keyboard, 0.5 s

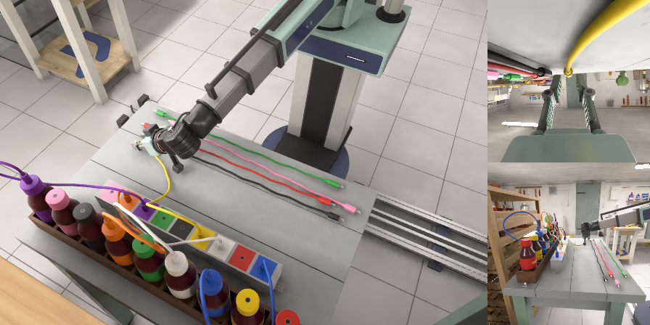R -307 836 709, -66 57 48, -60 -1 -80, 27. Base. Camera 1666, -1 80 60, 100 1 0

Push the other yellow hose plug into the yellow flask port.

> f5 x26
